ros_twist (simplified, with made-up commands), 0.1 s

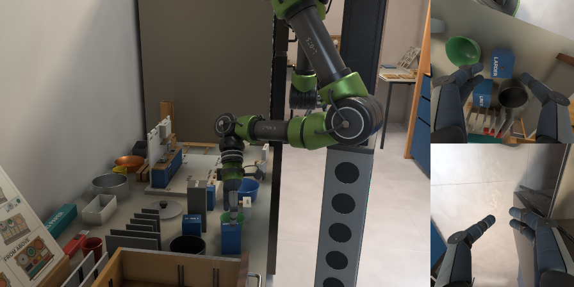R 92 -622 150, 0 0 -100, 96 29 0, 23, tips 0 -21 146, 12 20 147, -12 20 147. L 160 256 119, 1 1 -100, -45 89 0, 64, tips 0 41 145, 12 -40 147, -12 -40 146. Base. Camera -191 1126 640, 39 -86 -32, -91 -42 0

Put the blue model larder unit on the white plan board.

right_twist: {linear: {x: 0.000, y: 0.004, z: 0.002}, angular: {x: 0.00, y: 0.00, z: 0.00}}
right_gripper: {position: 0.024}
right_thumb: {thumb_x: 0.000, thumb_y: 0.000, thumb_z: 0.000}
right_index: {index_x: 0.000, index_y: 0.000, index_z: 0.000}
right_middle: {middle_x: 0.000, middle_y: 0.000, middle_z: 0.000}
left_twist: {linear: {x: -0.002, y: -0.002, z: -0.005}, angular: {x: -0.02, y: 0.03, z: 0.00}}
left_gripper: {position: 0.064}
left_thumb: {thumb_x: 0.000, thumb_y: 0.000, thumb_z: 0.000}
left_index: {index_x: 0.000, index_y: 0.000, index_z: 0.000}
left_middle: {middle_x: 0.000, middle_y: 0.000, middle_z: 0.000}
cmd_vel: {linear: {x: 0.000, y: 0.000}, angular: {z: 0.00}}
